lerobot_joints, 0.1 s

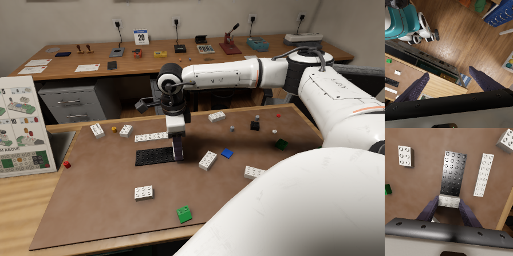R joints 80 56 -88 101 -97 85 -11, 461 -295 898, 0 0 -100, 83 -56 0, 62. L joints 2 132 25 95 137 -106 21, 332 376 1275, 0 0 -100, 0 100 0, 128. Torso joints 397. Base. Head -43 43. Camera 130 -56 1371, 54 -50 -68, -68 -73 0
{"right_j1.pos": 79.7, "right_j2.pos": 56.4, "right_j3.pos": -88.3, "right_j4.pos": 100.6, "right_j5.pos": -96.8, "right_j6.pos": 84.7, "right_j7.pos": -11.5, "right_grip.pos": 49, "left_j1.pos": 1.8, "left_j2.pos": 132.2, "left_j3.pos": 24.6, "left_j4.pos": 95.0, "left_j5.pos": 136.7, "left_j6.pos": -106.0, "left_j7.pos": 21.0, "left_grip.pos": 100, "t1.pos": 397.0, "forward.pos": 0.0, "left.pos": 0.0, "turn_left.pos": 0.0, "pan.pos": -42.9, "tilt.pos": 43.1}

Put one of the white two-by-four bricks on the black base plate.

{"right_j1.pos": 79.4, "right_j2.pos": 56.4, "right_j3.pos": -88.4, "right_j4.pos": 100.3, "right_j5.pos": -97.0, "right_j6.pos": 84.4, "right_j7.pos": -11.8, "right_grip.pos": 60, "left_j1.pos": 1.6, "left_j2.pos": 132.4, "left_j3.pos": 24.7, "left_j4.pos": 94.9, "left_j5.pos": 136.7, "left_j6.pos": -106.0, "left_j7.pos": 21.0, "left_grip.pos": 100, "t1.pos": 396.9, "forward.pos": 0.0, "left.pos": 0.0, "turn_left.pos": 0.0, "pan.pos": -42.8, "tilt.pos": 43.1}
